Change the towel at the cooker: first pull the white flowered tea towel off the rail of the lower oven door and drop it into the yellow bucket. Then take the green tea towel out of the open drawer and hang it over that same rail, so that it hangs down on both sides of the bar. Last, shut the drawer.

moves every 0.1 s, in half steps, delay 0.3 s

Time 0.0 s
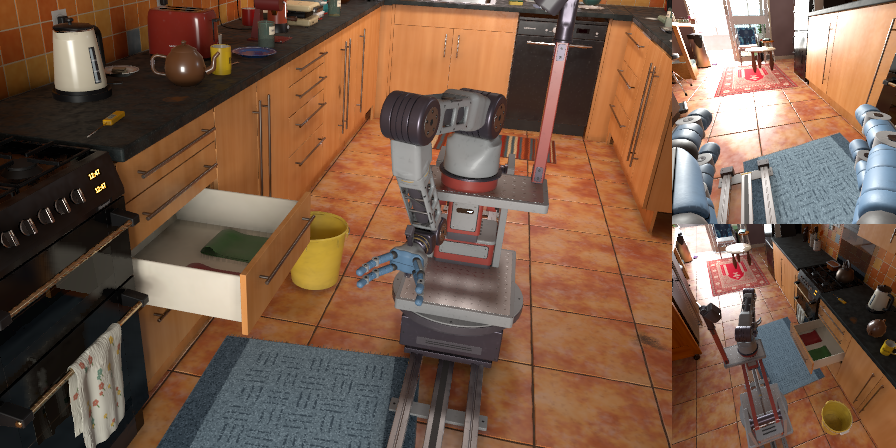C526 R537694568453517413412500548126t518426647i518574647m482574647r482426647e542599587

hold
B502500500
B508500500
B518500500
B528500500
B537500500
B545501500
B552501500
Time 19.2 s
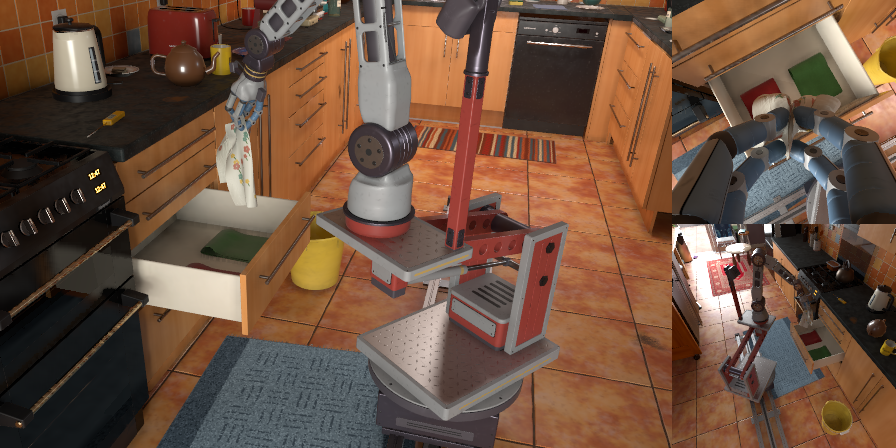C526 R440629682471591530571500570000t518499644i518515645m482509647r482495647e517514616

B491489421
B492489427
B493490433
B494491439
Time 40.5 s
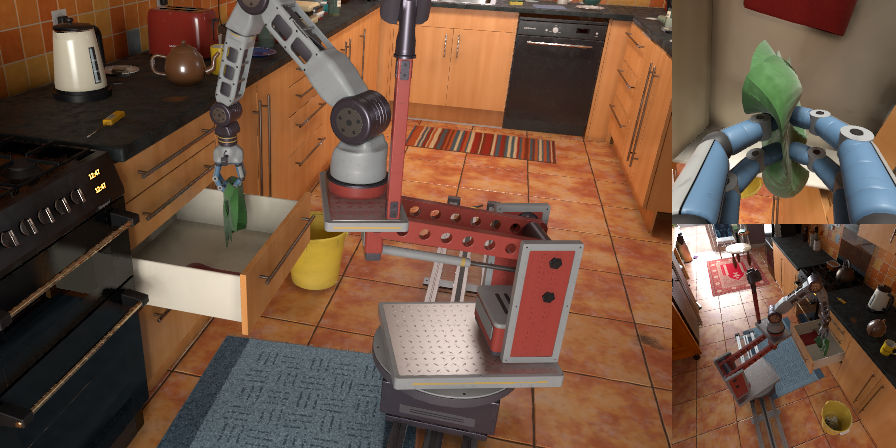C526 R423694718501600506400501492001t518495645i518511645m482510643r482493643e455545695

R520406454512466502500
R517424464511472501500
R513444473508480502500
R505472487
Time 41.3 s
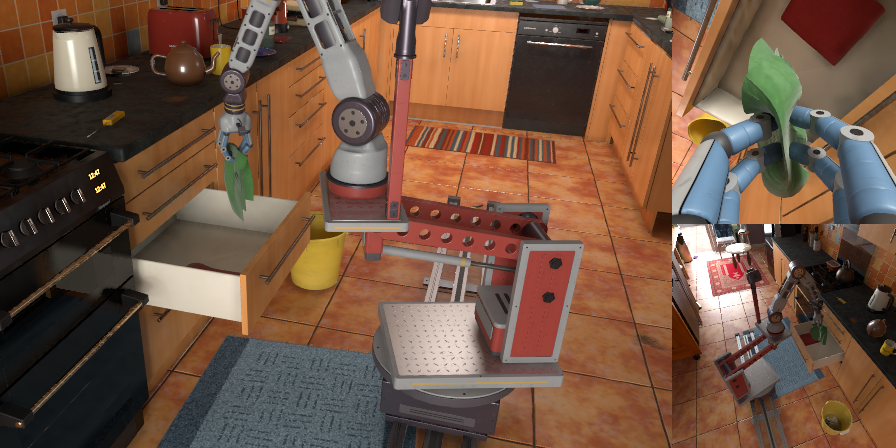C526 R429667705495598517408502460001t518495645i518511645m482510643r482493643e477524675

hold
hold
hold
hold
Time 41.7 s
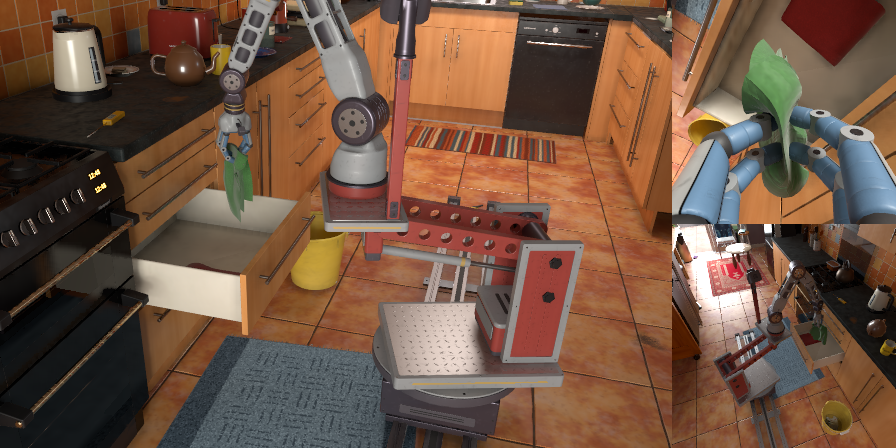C526 R429667705495598517408502460001t518495645i518511645m482510643r482493643e477524676

hold
hold
hold
R497498485501490498500
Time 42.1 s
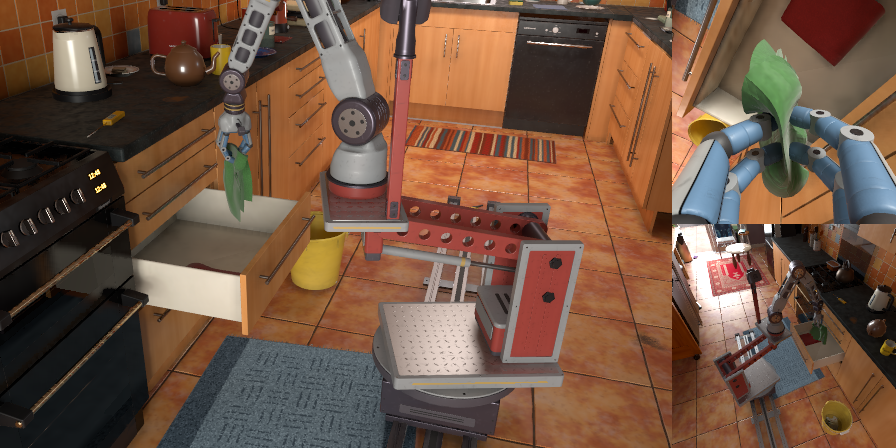C526 R429667705495598517408502460001t518495645i518511645m482510643r482493643e477524676

R493498467503480495500
R490496447507470492500
R489498437507466490500
R487496432507462490500
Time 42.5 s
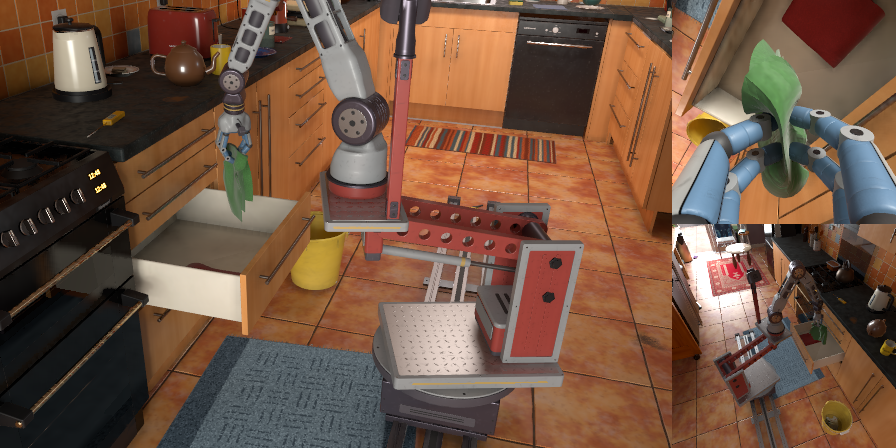C526 R428667702495598517411504455001t518495645i518511645m482510643r482493643e477524674

R487498432507462492500
R487496432507462492500
R486498433507462492500
R486498433508462493500
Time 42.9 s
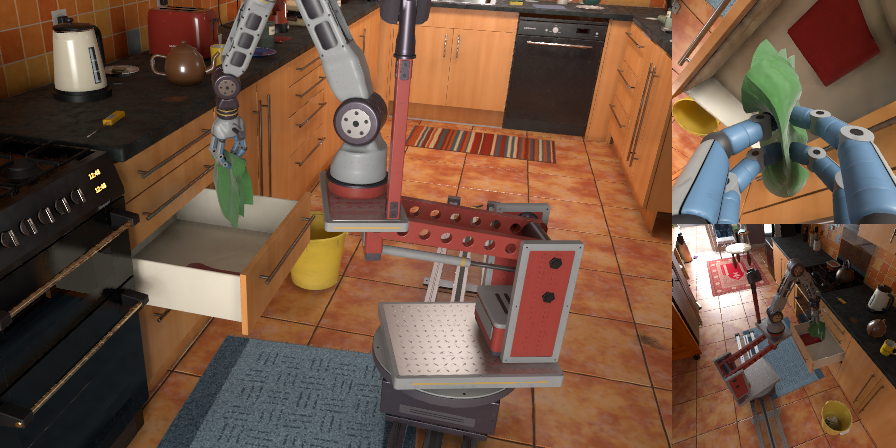C526 R425666690496598522425512435001t518495645i518511645m482510643r482493643e475523666

R486498433510462494500
R487498432510462494500
R485498431510460494500
R487500432510460494500
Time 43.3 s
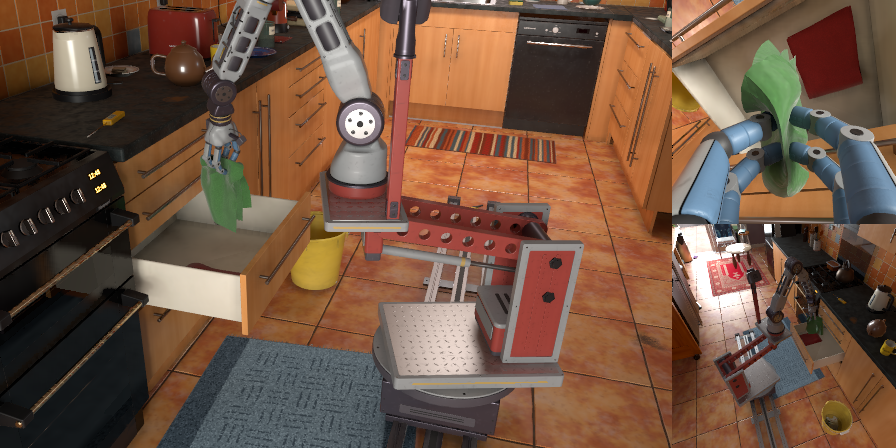C526 R423665676495596527445520419001t518495645i518511645m482510643r482493643e474524659

R487500432510462494500
R487502432512462495500
R486504429511462497500
R485506428511462497500
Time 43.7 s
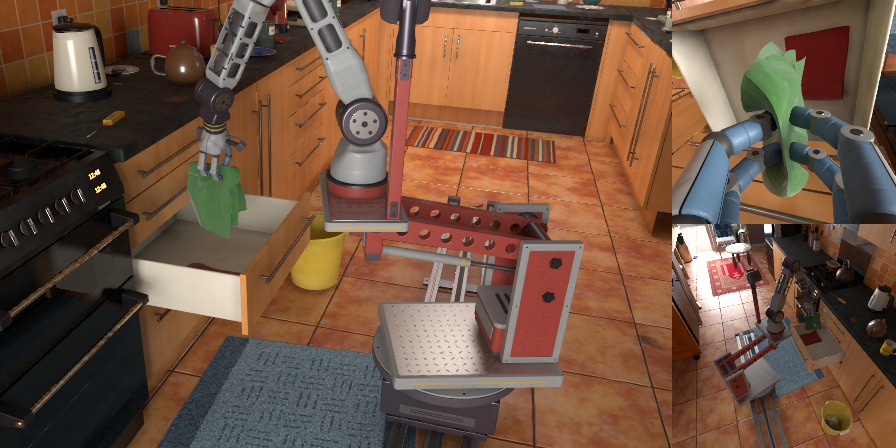C526 R420665663491594532470528409001t518495645i518511645m482510643r482493643e473524650

R485506428513462498500
R485510428514462496500
R486512426514462499500
R485514423514462499500
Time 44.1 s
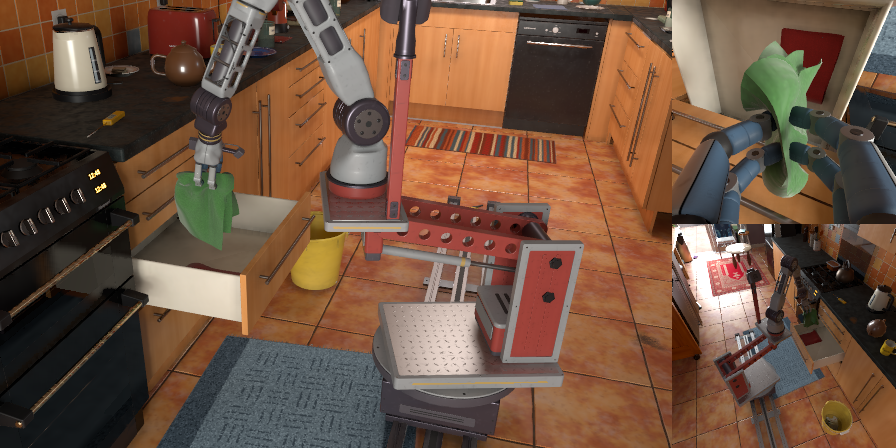C526 R417666649484592537495536407001t518495645i518511645m482510643r482493643e471526641

R486516422514462499500
R484520421516462500500
R483522418516464500500
R484526416515464501500
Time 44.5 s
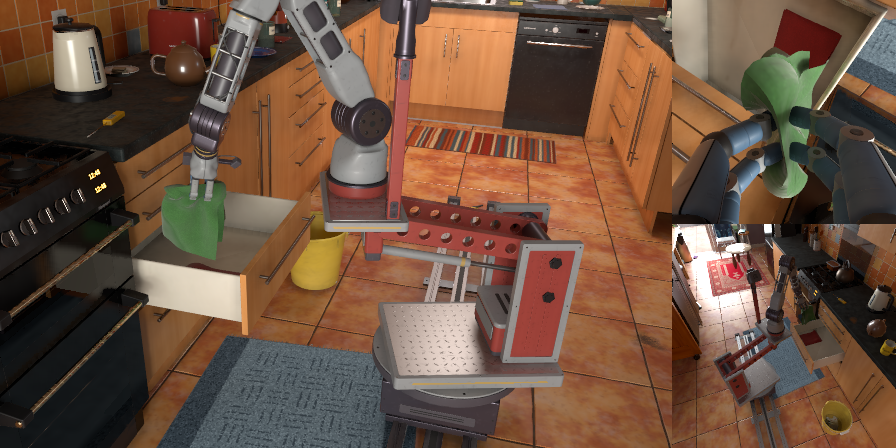C526 R414669634475588541520546413001t518495645i518511645m482510643r482493643e469530630

R482530415517464502500
R482534413518464505500
R479538409518464505500
R479542404518464505500
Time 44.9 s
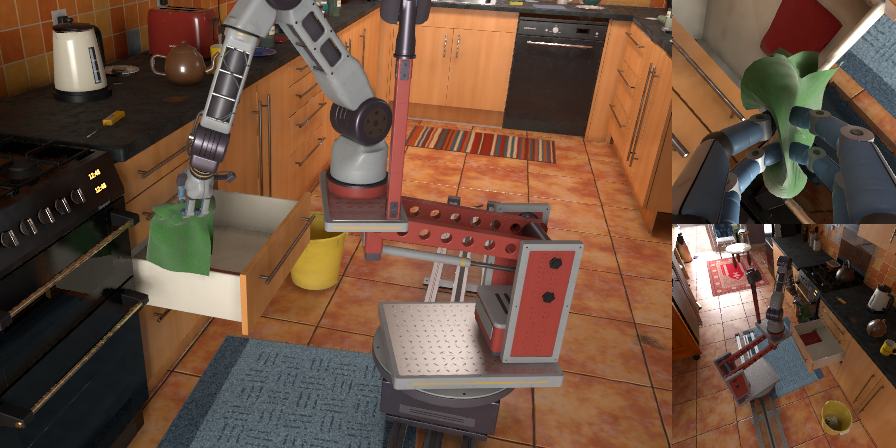C526 R410674617464583543539555426001t518495645i518511645m482510643r482493643e466537616

R478548402517464507500
R478554399516464509500
R478554399517464511500
R477556396516466513500
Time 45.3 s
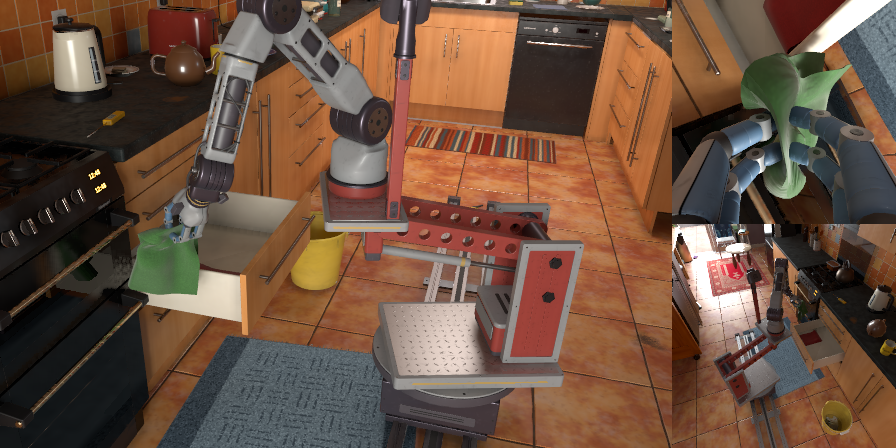C526 R406682598451576542553565446001t518495645i518511645m482510643r482493643e464548600

R478554395513466514500
R477556396510468515500
R477554396508468518500
R473556399507470520500
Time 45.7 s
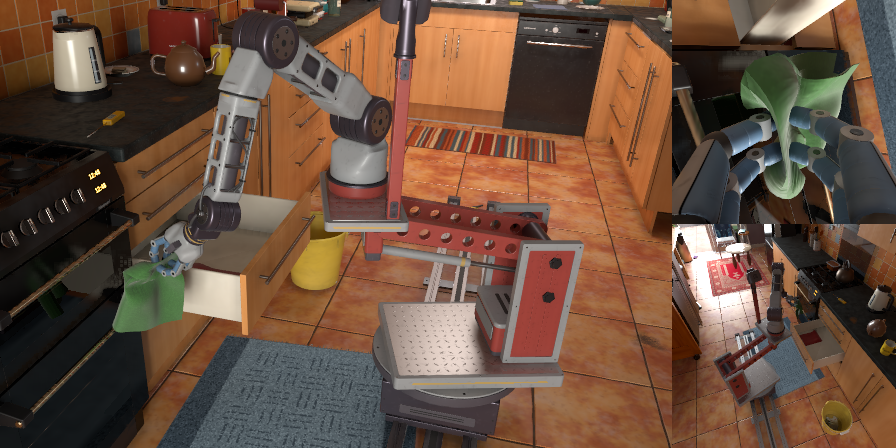C526 R401691580437568538558573464001t518495645i518511645m482510643r482493643e464560589

R469552406506474519500
R452544433504482514500
R437532461501488510500
R423520490501494507500
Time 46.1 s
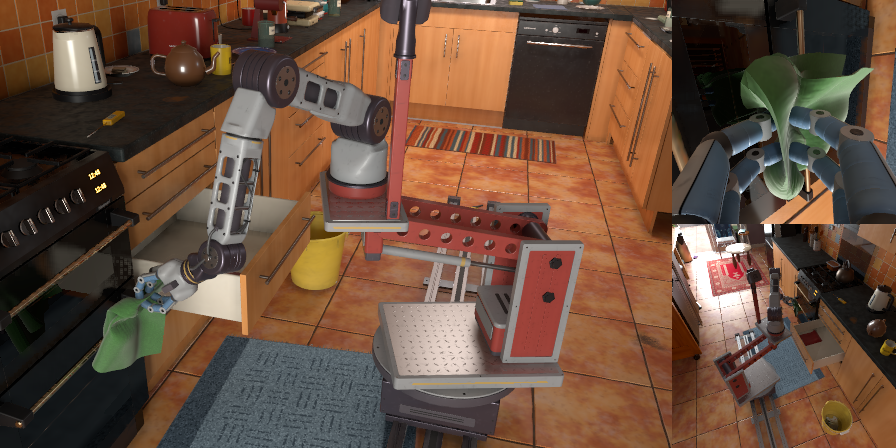C526 R395703557422556526553583482001t518495645i518511645m482510643r482493643e465582574

R423510504502496505500
R427500513
R438492514500498504500
R445486513500500504500
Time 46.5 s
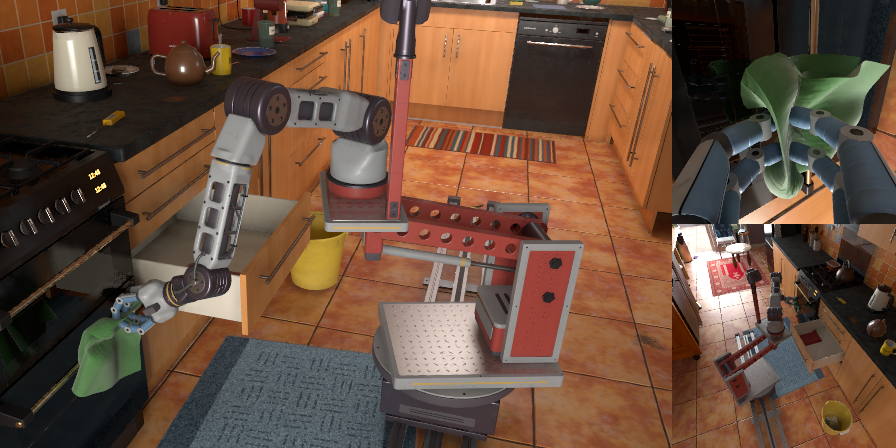C526 R383708552418552523550585486001t518495645i518511645m482510643r482493643e461591573

R447484514502500505500
R447480514502500505500
R447480517502500505500
R451480514502500505500
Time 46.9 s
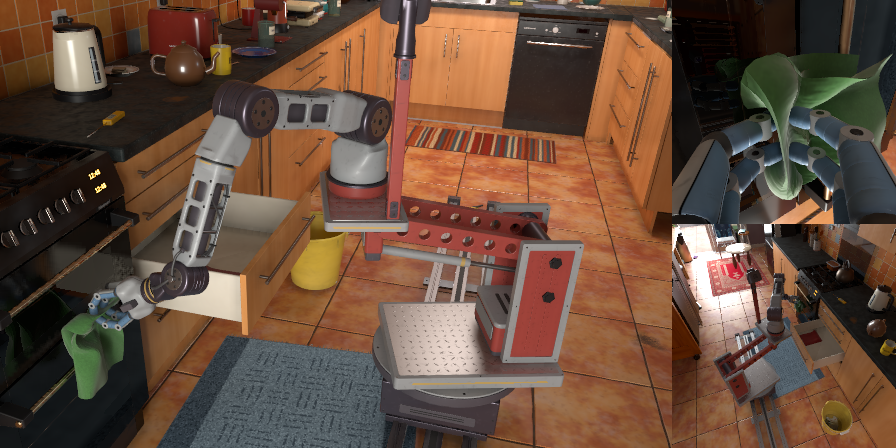C526 R371707554416550523548587487001t518495645i518511645m482510643r482493643e454594577

R458486511502500505500
R474490506
hold
hold
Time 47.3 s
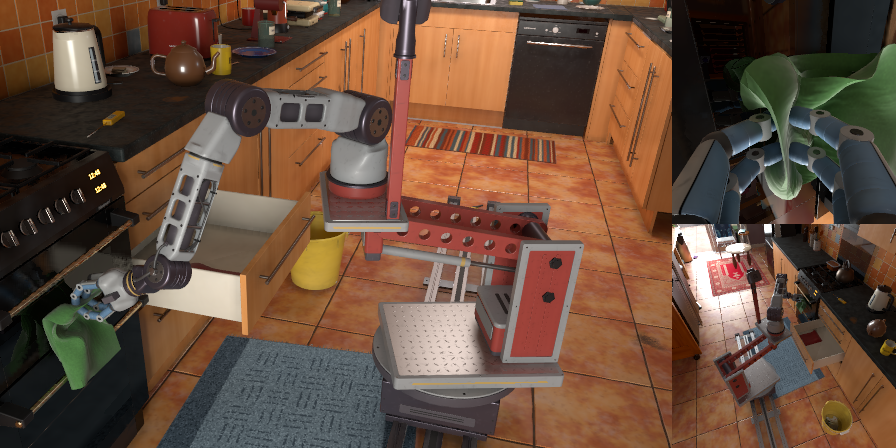C526 R360702558414546523544589488001t518495645i518511645m482510643r482493643e449595581

hold
hold
hold
hold
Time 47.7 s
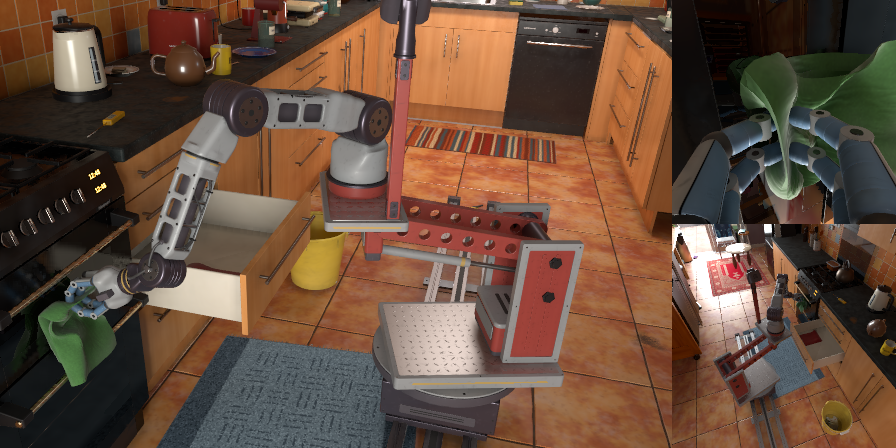C526 R358702558414546523544589488001t518495645i518511645m482510643r482493643e448595582

hold
hold
hold
hold
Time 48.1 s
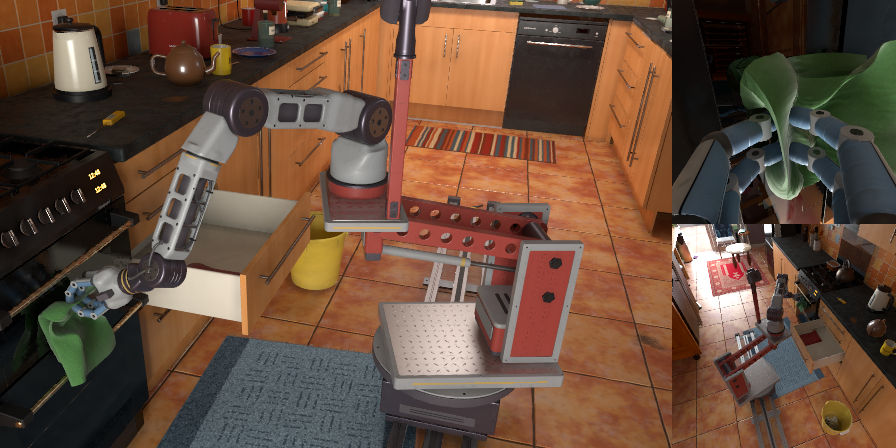C526 R359702558414546523544589488001t518495645i518511645m482510643r482493643e448595582

hold
hold
R511516497499500493500
R519532494497500485500
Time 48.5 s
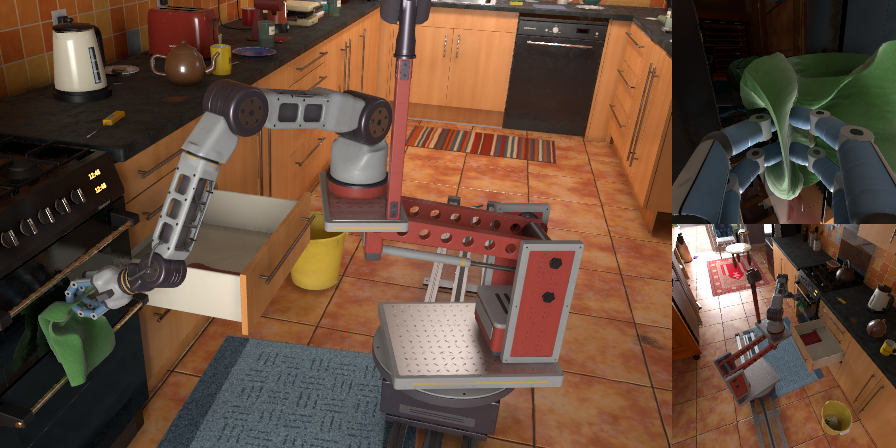C526 R359702558414546523544589488001t518495645i518511645m482510643r482493643e448595582

R527544492494500481500
R527546492495500479500
R530550491494500478500
R527548492495500477500
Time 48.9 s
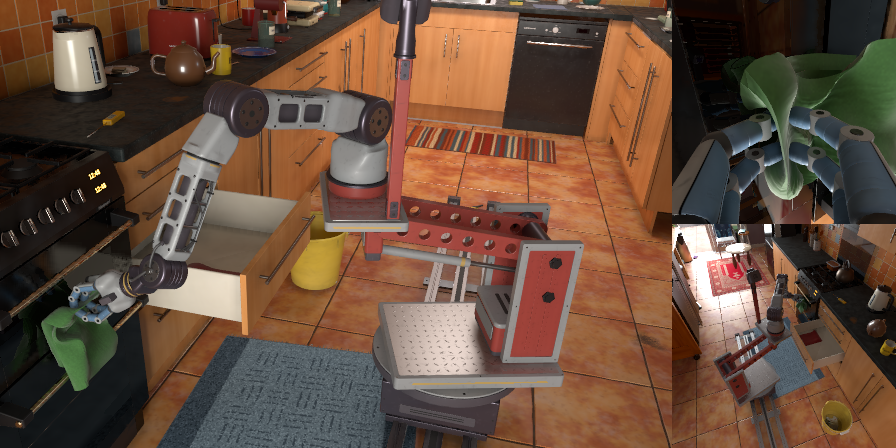C526 R362707557418553523551585486001t518495645i518511645m482510643r482493643e449595581

R516548495494500474500
R505546498494500469500
R494548503490500467500
R489546503489500466500
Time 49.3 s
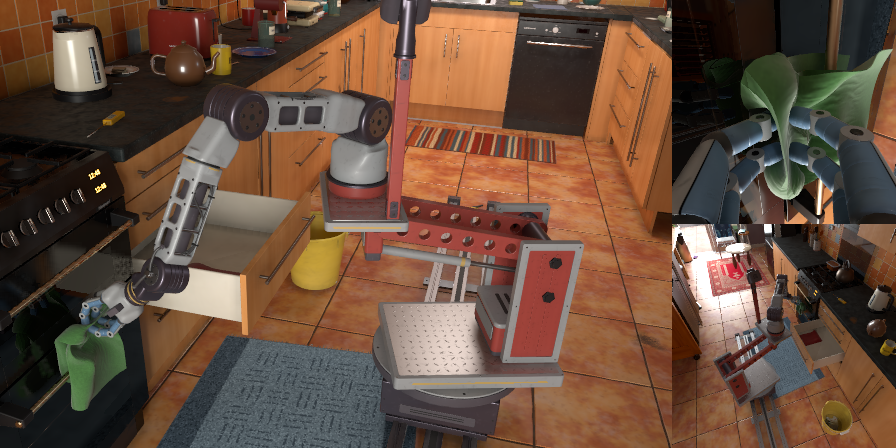C526 R367717555428566521564575483001t518495645i518511645m482510643r482493643e448597581

R478538506489500469500
R471528507492500473500
R468520508494500478500
R473518508494498481500
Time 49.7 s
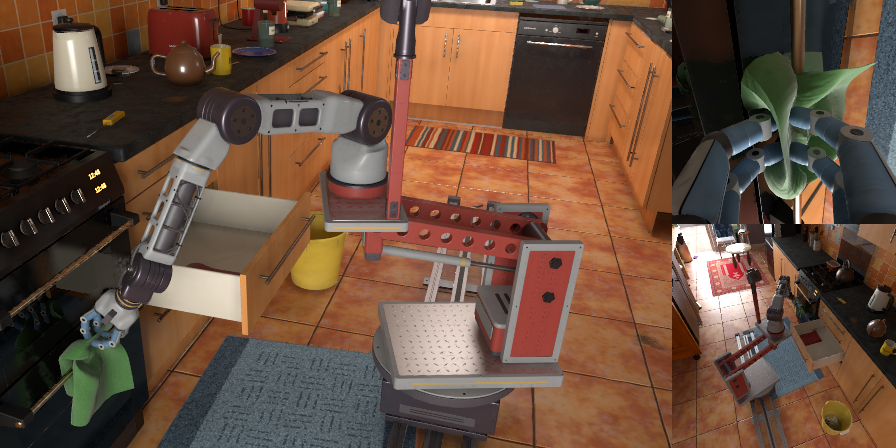C526 R366726556442580517577560479001t518495645i518511645m482510643r482493643e444600584

R482510504495498488500
hold
hold
hold
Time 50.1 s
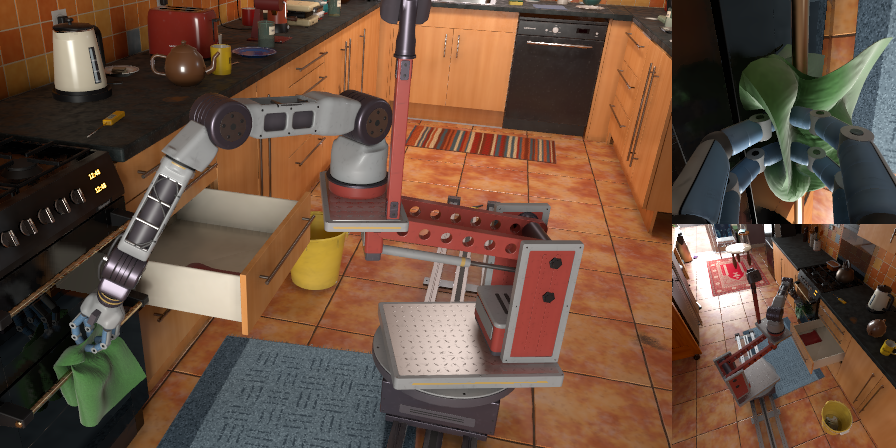C526 R360730557455588513585547477001t518495645i518511645m482510643r482493643e438605590

hold
hold
hold
hold
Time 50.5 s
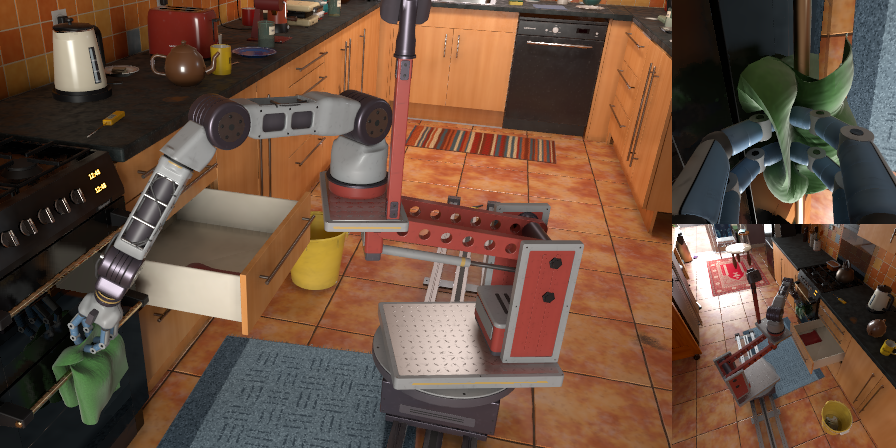C526 R360730557455588512585547477001t518495645i518511645m482510643r482493643e438605590

hold
Rt500527483i500462475r500532479
Rt500518489i500471483m500477488r500523487
Rt500497498i500494496m500498499r500501499
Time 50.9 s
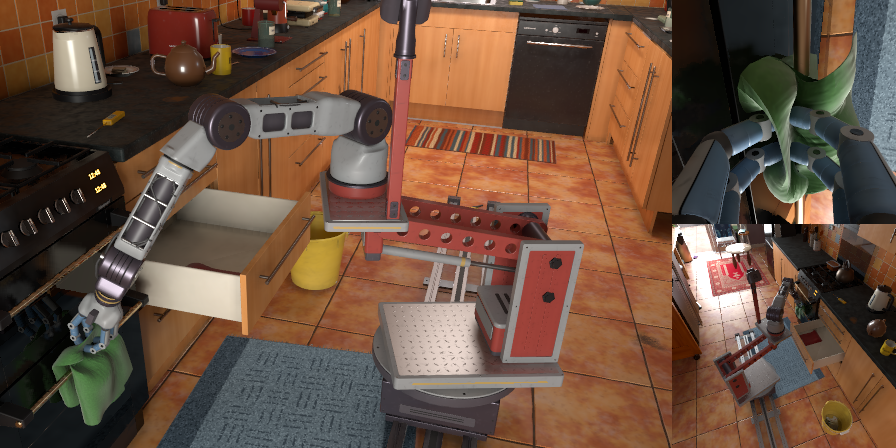C526 R361730557455588512585547477001t518495645i518511645m482510643r482493643e438605590

Rt500480501i500513501m500515503r500482503
Rt501478501i500519502m500519504r500478503
Rt501481502i500521503m500521504r500480503
Rt500494500i500511501r500491501
